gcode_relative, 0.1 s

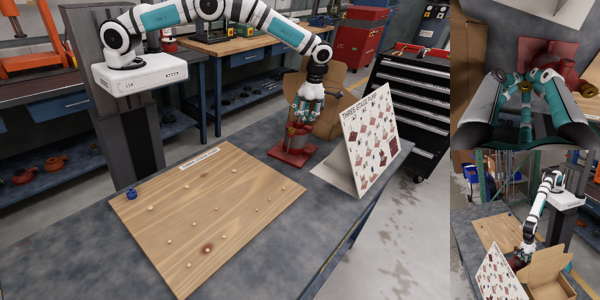R 613 467 145, 0 0 -100, -63 -78 0, 24, tips 0 -19 146, 17 -9 147, 17 11 146, -10 18 147, -17 -8 146. Base. Camera 1030 -377 609, -59 56 -59, 68 73 1

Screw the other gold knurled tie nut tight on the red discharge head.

G91 G1 X0.0 Y0.0 Z0.0 A0.0 B0.0 C0.0 S26.0
M100 (thumb) 0.0 -1.3 0.3
M100 (middle) 1.0 0.9 0.2
M100 (ring) -0.4 0.9 0.2
M100 (little) -1.1 0.2 0.2
